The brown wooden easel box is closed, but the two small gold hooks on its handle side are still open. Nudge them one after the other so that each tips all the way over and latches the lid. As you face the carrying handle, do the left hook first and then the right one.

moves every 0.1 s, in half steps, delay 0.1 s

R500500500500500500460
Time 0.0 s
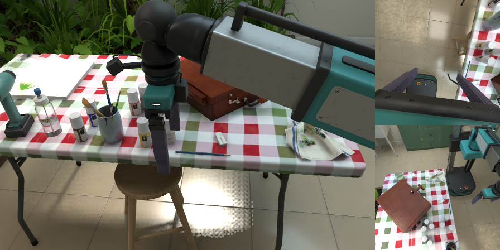C538 R486618375500600500513500599128e508554366

R502502510500502500460
R506504525501508503460
R514508552504516506500
R521514580504522511500
R529518596506526511460
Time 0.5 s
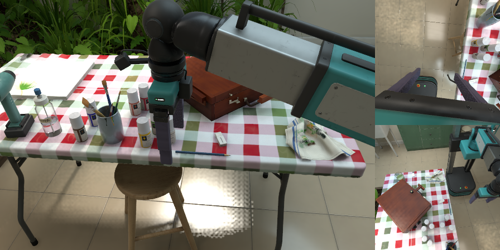C538 R488620385496600502523499597090e513556373

R535518603508530512460
R540516606508530512460
R544514606508530512460
R548514603508530512469
R553514601509530513500
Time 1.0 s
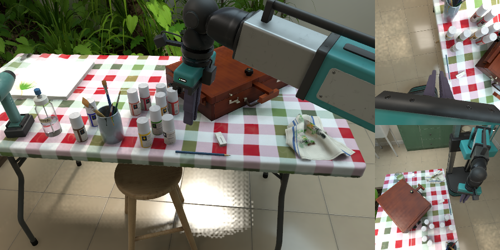C538 R499624413486599510549498587000e528560391

R559512599510530511500
R561510598510530511500
R565510595508530510500
R568510592508530510500
R570508589510530511500
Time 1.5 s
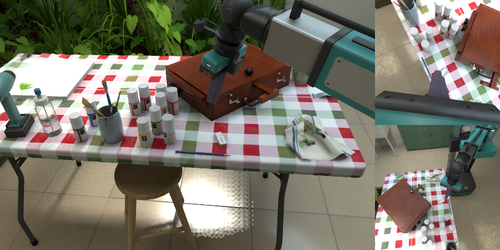C538 R516627439480596522571499570000e546565405

R570506582510528511500
R561504565507522508500
R540502542505514504500
R521502522504508502500
hold
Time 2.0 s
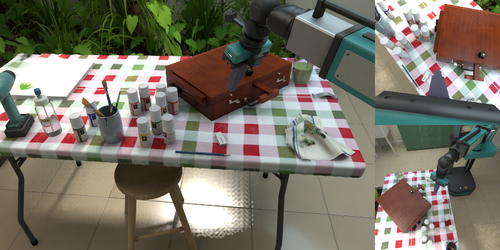C538 R529628453478593530582501557000e559567412

hold
hold
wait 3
R507506508
R516516518502500501500
R526534534505500504500
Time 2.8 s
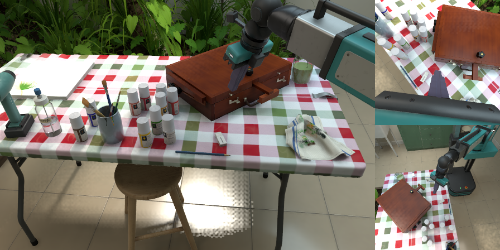C538 R530629454479593531582500557000e560569413

R536548547506500505500
R541564556508500506500
R542574558510500507500
R541580556512502508500
R536578551514502508500
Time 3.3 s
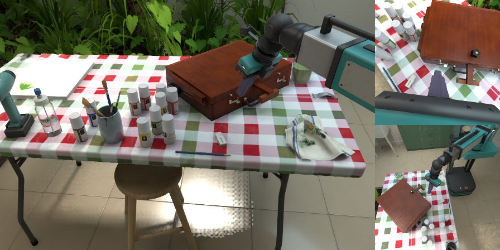C538 R540645468474589537582501557000e572586421

R519578540514500508500
R500574529512500508500
R487560523511500505500
R486542520509500504500
R488520517
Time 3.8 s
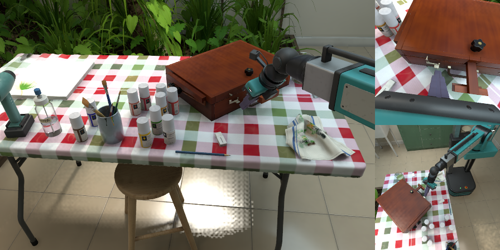C538 R542664477468583546582500557000e575603422

R492502512
R496482509
R500468504
R500460500
R495460496
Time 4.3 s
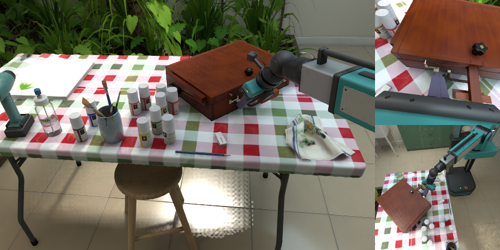C538 R541661479468582547582500557000e575600424

R488464492
R481472489
R481482489
R483492490
R490498493
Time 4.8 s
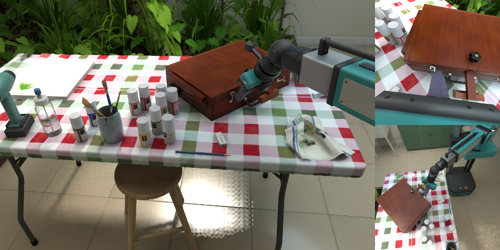C538 R537653477468582547582500557000e572594422

hold
R495500496499500502500
hold
R497500497
R503496497498498499500
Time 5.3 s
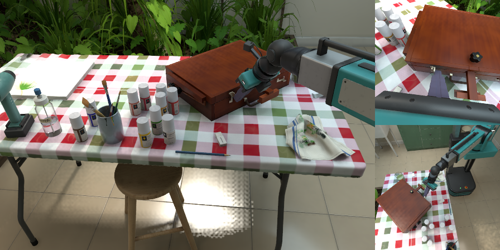C538 R537653477468582548583500556000e571595422

R514492498496498498500
R534476498495500498500
R551462503493500497500
R563454511494500495500
R570454520494500495500
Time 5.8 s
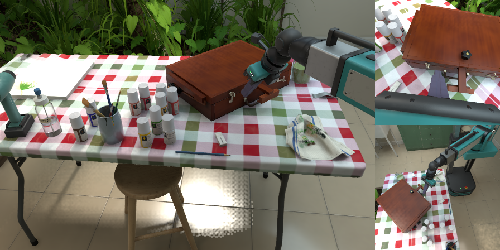C538 R547646477470585544582500557000e579587424

R576464532
R580476541496500498500
R583490544
R582496546
R572502544
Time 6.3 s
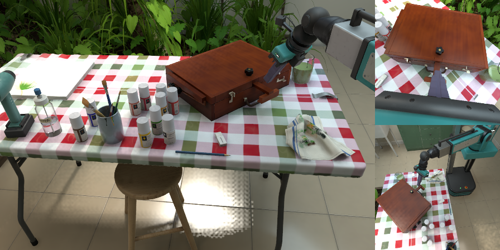C538 R566641486471587541582501557000e592581433

R562504537
R543504526
R528504517
R512502508
hold
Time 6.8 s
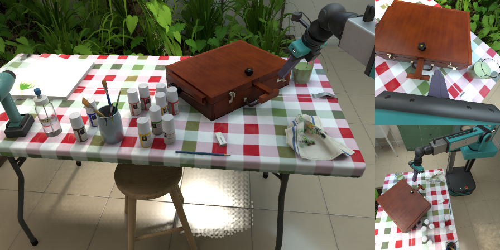C538 R578642494471587541582501557000e604582441

R500500500
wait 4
R510504507
R521508516
R539520531502500501500
R551534543504500502500
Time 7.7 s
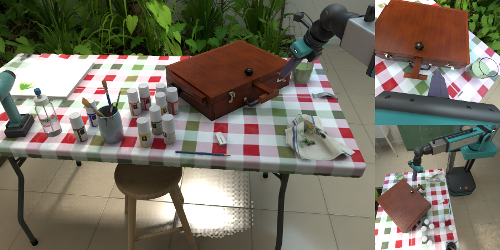C538 R581643496471586541582500557000e608584444

R558548552
R550558553
R529568544504500502500
R506570531507500503500
R490558522509502504500
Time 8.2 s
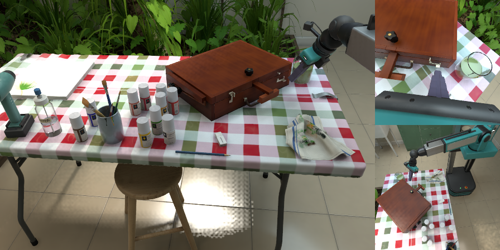C538 R593658508470585544582500557000e617598453

R485542519508502506500
R486520516
R492502514
R497484507
R501470503
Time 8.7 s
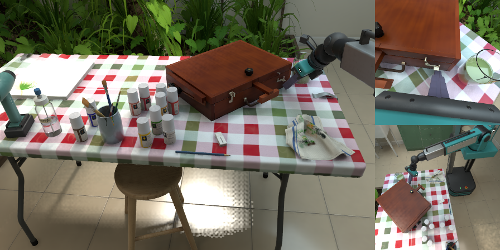C538 R590665513467582547583500556000e616604455

R500458500
R495456498
R485464493
R481472489
R481482489
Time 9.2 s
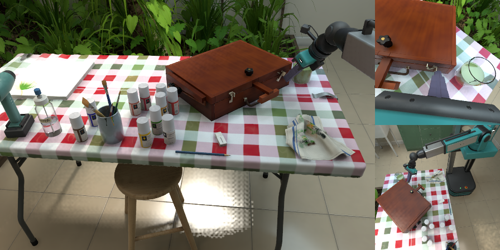C538 R588655512468582547583500556000e614595454

R484492491
R490498493
hold
R495500496500498500500
hold
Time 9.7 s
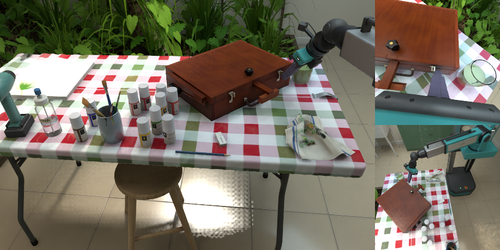C538 R586653511468582548583500556000e612595452

hold
R504496495498498499500
R515488491496498498540
R524466480493500497540
R531444470490500493540
R529428460488500492540
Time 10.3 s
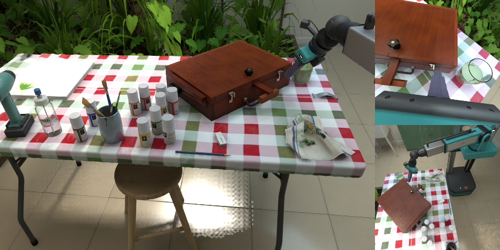C538 R590648508470584545583500556013e615587451

R525418459486500492540
R518420460488500492540
R510428463490500493540
R504448471494500495540
R501468483495500498526
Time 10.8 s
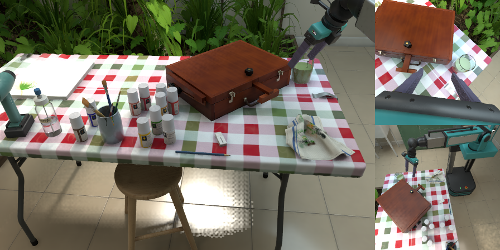C538 R595629497475590536583500556112e615568447

R501488494
R500496500
hold
hold
hold
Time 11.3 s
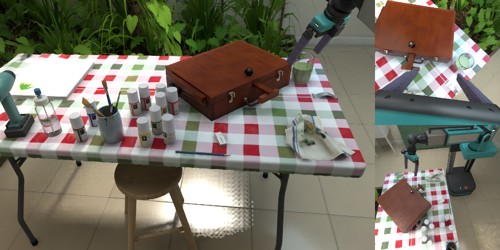C538 R595626496476591535583500556128e615566447

hold
hold
hold
hold
hold
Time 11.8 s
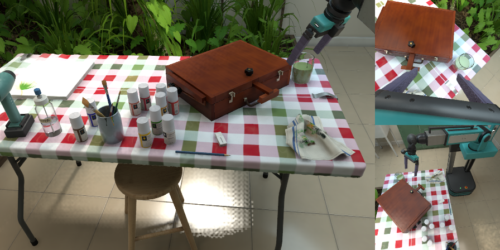C538 R595626496476591535583501556128e615566447

done
